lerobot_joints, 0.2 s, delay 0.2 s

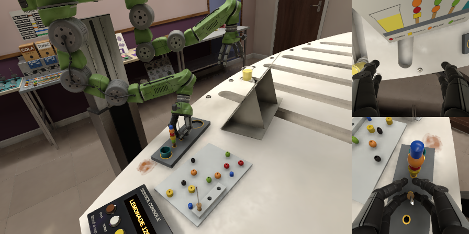R joints -42 -13 58 53 89 148 -37, 413 -54 51, 10 -54 -84, -98 -19 0, 7, tips 19 -12 147, 18 11 147, -18 12 147, -18 -12 147. L joints 34 -6 93 31 75 -165 115, 448 443 241, 0 0 -100, -28 -96 0, 126, tips 18 74 147, 18 -74 147, -18 -74 147, -18 74 147. Torso joints 832. Base. Camera 881 -604 595, -55 65 -52, 80 58 -14
{"right_j1.pos": -42.2, "right_j2.pos": -13.2, "right_j3.pos": 57.6, "right_j4.pos": 53.1, "right_j5.pos": 89.1, "right_j6.pos": 148.5, "right_j7.pos": -37.5, "right_grip.pos": 6, "right_thumb_x.pos": 18.7, "right_thumb_y.pos": -11.9, "right_thumb_z.pos": 146.9, "right_index_x.pos": 18.4, "right_index_y.pos": 11.4, "right_index_z.pos": 146.5, "right_middle_x.pos": -18.4, "right_middle_y.pos": 12.0, "right_middle_z.pos": 146.8, "right_ring_x.pos": -18.4, "right_ring_y.pos": -12.0, "right_ring_z.pos": 146.6, "left_j1.pos": 33.7, "left_j2.pos": -5.6, "left_j3.pos": 93.3, "left_j4.pos": 30.7, "left_j5.pos": 75.3, "left_j6.pos": -165.1, "left_j7.pos": 115.4, "left_grip.pos": 100, "left_thumb_x.pos": 18.4, "left_thumb_y.pos": 74.0, "left_thumb_z.pos": 146.6, "left_index_x.pos": 18.4, "left_index_y.pos": -74.1, "left_index_z.pos": 146.5, "left_middle_x.pos": -18.4, "left_middle_y.pos": -74.1, "left_middle_z.pos": 146.5, "left_ring_x.pos": -18.4, "left_ring_y.pos": 74.1, "left_ring_z.pos": 146.5, "t1.pos": 831.9, "forward.pos": 0.0, "left.pos": 0.0, "turn_left.pos": 0.0}

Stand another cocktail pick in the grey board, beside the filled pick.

{"right_j1.pos": -42.2, "right_j2.pos": -12.9, "right_j3.pos": 56.5, "right_j4.pos": 53.6, "right_j5.pos": 89.8, "right_j6.pos": 147.7, "right_j7.pos": -36.7, "right_grip.pos": 7, "right_thumb_x.pos": 18.7, "right_thumb_y.pos": -14.4, "right_thumb_z.pos": 146.9, "right_index_x.pos": 18.4, "right_index_y.pos": 14.4, "right_index_z.pos": 146.5, "right_middle_x.pos": -18.4, "right_middle_y.pos": 9.0, "right_middle_z.pos": 144.8, "right_ring_x.pos": -18.4, "right_ring_y.pos": -9.0, "right_ring_z.pos": 144.6, "left_j1.pos": 33.7, "left_j2.pos": -5.6, "left_j3.pos": 93.3, "left_j4.pos": 30.7, "left_j5.pos": 75.3, "left_j6.pos": -165.1, "left_j7.pos": 115.4, "left_grip.pos": 100, "left_thumb_x.pos": 18.4, "left_thumb_y.pos": 74.0, "left_thumb_z.pos": 146.6, "left_index_x.pos": 18.4, "left_index_y.pos": -74.1, "left_index_z.pos": 146.5, "left_middle_x.pos": -18.4, "left_middle_y.pos": -74.1, "left_middle_z.pos": 146.5, "left_ring_x.pos": -18.4, "left_ring_y.pos": 74.1, "left_ring_z.pos": 146.5, "t1.pos": 831.9, "forward.pos": 0.0, "left.pos": -0.1, "turn_left.pos": 0.0}
